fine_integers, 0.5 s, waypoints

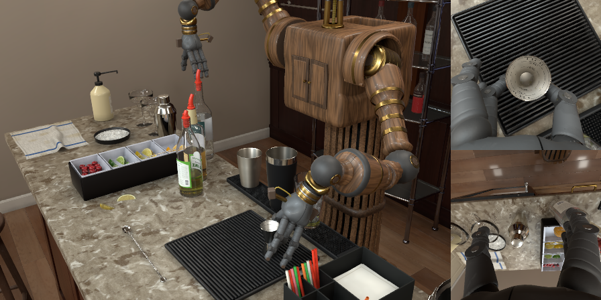R 435 -370 300, 0 0 -100, 0 100 0, 126, tips 0 -75 145, 23 74 147, 0 74 147, -23 74 147. L 653 443 52, 51 -27 -82, -46 -89 0, 18, tips 0 20 144, 23 -79 145, 0 -16 146, -23 -79 145. Camera 1259 1251 762, -47 -79 -41, -85 52 -4
43480,-36986,29977,-6,31416,17,12610,0,-7529,14510,2303,7361,14675,0,7361,14675,-2303,7361,14675,65285,44311,5178,27825,-6777,8843,1814,0,1980,14447,2303,-7937,14453,0,-1604,14571,-2303,-7937,14453

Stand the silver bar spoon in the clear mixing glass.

43506,-36966,29980,-8,31411,21,12610,0,-7528,14510,2303,7361,14675,0,7361,14675,-2303,7361,14675,65305,44344,5060,27823,-6765,8819,12598,0,7376,14553,2303,-10239,12968,0,-7389,14654,-2303,-10240,12968
